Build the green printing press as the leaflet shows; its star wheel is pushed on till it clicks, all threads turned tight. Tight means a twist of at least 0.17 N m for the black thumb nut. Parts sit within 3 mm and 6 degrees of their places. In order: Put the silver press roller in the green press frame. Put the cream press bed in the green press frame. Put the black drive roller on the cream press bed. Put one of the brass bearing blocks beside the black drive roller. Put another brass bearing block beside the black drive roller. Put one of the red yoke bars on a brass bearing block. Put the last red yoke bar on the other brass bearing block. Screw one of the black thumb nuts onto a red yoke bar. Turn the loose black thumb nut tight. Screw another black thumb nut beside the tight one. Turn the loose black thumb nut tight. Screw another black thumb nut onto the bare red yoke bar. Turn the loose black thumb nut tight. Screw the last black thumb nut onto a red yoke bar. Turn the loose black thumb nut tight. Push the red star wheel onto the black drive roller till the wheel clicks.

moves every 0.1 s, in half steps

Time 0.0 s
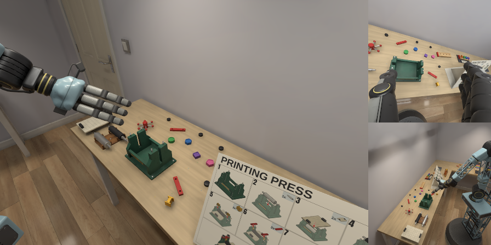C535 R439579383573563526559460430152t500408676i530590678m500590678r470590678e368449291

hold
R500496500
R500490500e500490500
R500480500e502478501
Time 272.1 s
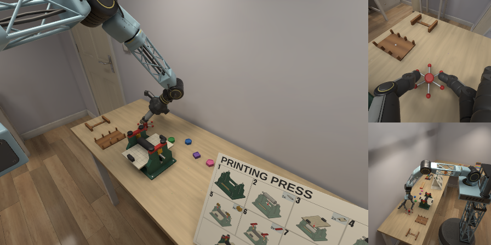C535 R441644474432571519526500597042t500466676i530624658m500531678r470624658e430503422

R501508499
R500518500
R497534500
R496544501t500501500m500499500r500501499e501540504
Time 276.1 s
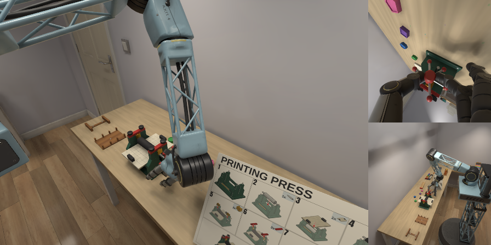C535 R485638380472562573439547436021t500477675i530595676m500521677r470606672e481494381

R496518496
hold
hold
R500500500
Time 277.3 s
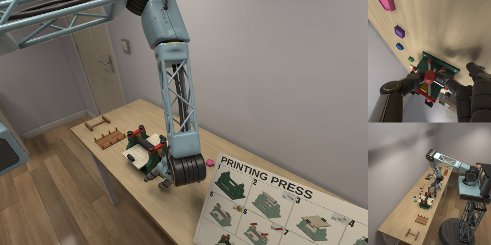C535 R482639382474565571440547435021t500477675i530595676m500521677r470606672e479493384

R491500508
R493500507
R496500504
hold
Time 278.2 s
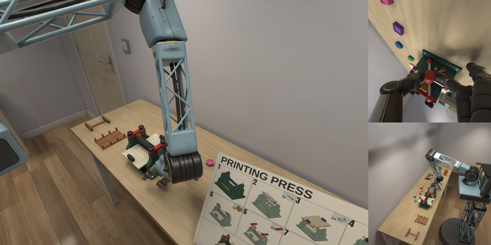C535 R480639383474565571440547435021t500477675i530595676m500521677r470606672e478493385

R493500507
R491500505e491502511
R491500505
R494500506
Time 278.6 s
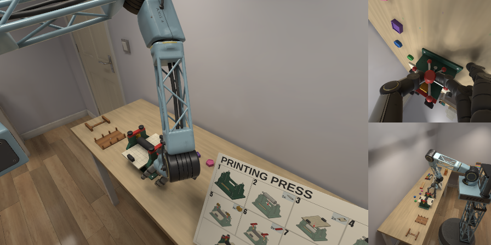C535 R479640385474565571440547435021t500477675i530595676m500521677r470606672e477493386

hold
hold
R499498501
R501498499
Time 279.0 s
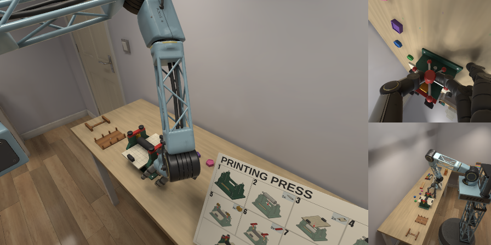C535 R479640385473565571440547435021t500477675i530595676m500521677r470606672e477493386

R504498496
R507500496
hold
R503498497
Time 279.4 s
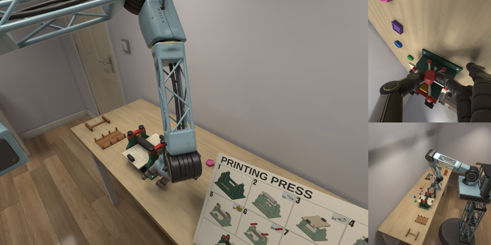C535 R479640384473565571440547435021t500477675i530595676m500521677r470606672e478493386

hold
hold
R499498501
R497498503
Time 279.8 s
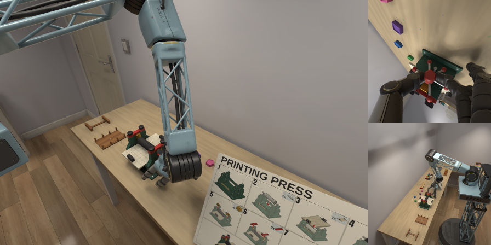C535 R479640384473565571440547435021t500477675i530595676m500521677r470606672e477493385

hold
R497500503t500520492m500467484
R499500501t500507498m500488496r500501500
Rt500499500m500500501
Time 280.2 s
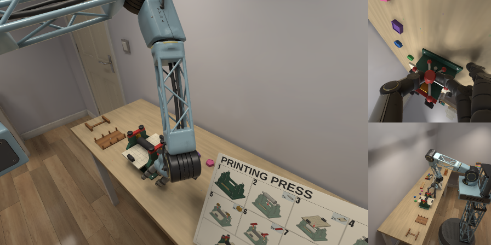C535 R479640384473565571440547435021t500477675i530595676m500522677r470606672e477493386

Rm500501500
Rt500499500r500500501
Rm500500499r500498502
Rt500497499m500502499r500499501
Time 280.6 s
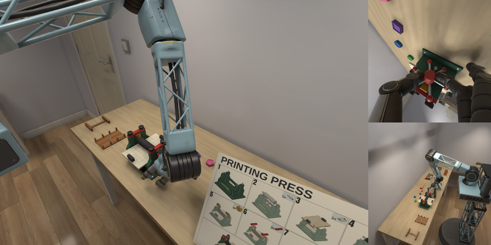C535 R479639384474565571440547435026t500475675i530595676m500524678r470606672e477493386

Rt500493500i500510495m500506500r500506496
Rt500492500i500519489m500507500r500510493
Rt500494501i500520488m500505501r500515489
Ri500518488m500502500
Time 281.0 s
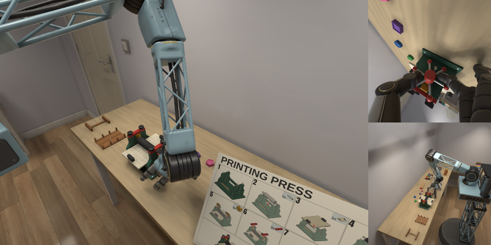C535 R479639385474565571440547435039t500468675i530611667m500530678r470613667e477493386

Ri500512491r500509493
Ri500507494
Ri500504497r500505495
hold
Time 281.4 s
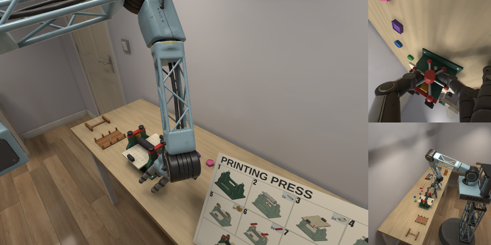C535 R479639385474565571440547435040t500467676i530623658m500531678r470622660e477493386

R501496496r500503497
R509478478
R515458455
R511434442e505452473
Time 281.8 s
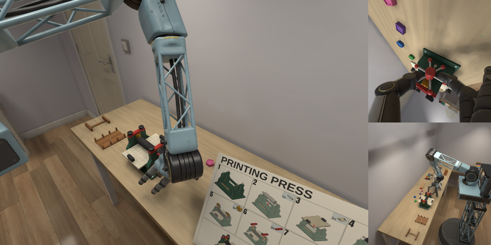C535 R481635380474565571440547435040t500467676i530624657m500531678r470624657e479489383

R500416442t500498500m500502500e495438477
R480404456t500494500m500506500e480422485
R462400470t500491500m500509500e469412488
R452400482t500489500m500511500e458406491
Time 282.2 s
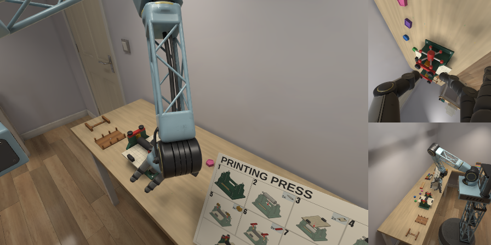C535 R477616370474565571440547435049t500463676i530624657m500536678r470624657e475473379

R445400489t500489500m500510500e449404491
R439402495e444402490
R436408495e439406489
R442430495e449428491
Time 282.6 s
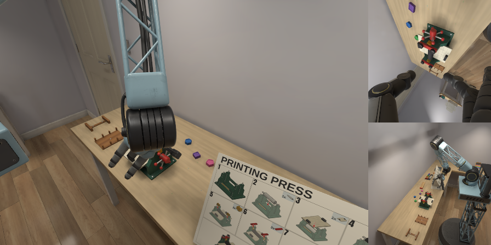C535 R465595368475565571440547435068t500453676i530624657m500545678r470624657e463452377

R451456495
R470480498
hold
hold
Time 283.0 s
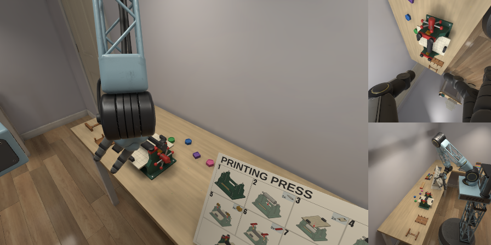C535 R458589367474565571440547435069t500452676i530624657m500545678r470624657e458446376

hold
R500498500
hold
hold
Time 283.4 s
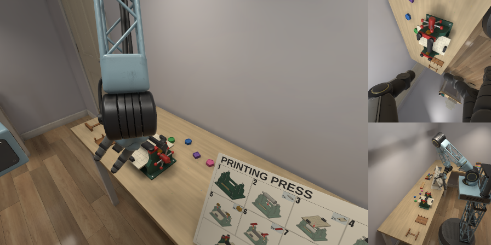C535 R459589367474565571440547435069t500452676i530624657m500545678r470624657e458446376

hold
hold
hold
hold
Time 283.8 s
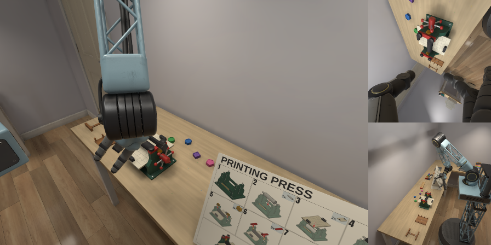C535 R459589367474565571440547435069t500452676i530624657m500545678r470624657e458446376

hold
hold
hold
hold
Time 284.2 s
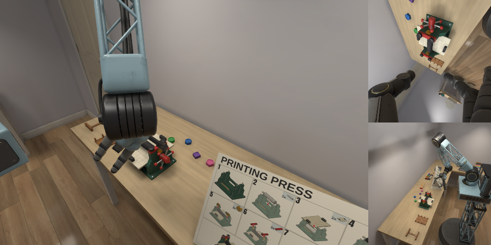C535 R459589367474565571440547435069t500452676i530624657m500545678r470624657e458446376

done
